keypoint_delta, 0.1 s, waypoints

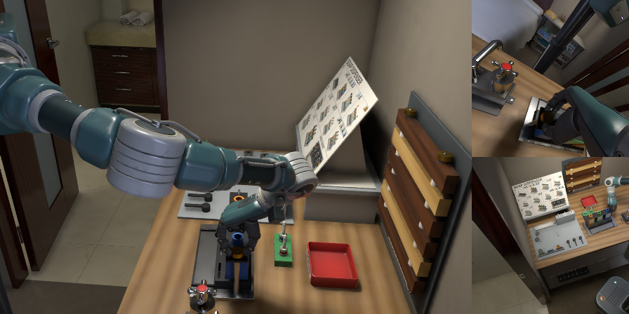R 19 610 715, 0 100 0, -97 0 24, 20, tips 13 29 124, 24 64 125, 6 63 124, -9 40 64, -21 39 57. Base. Camera 750, 1 47 88, 100 -2 0

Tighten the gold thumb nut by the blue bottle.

R498500498482500494519500510t501502500i500499499m500500500r500500500l500500500 B500500500
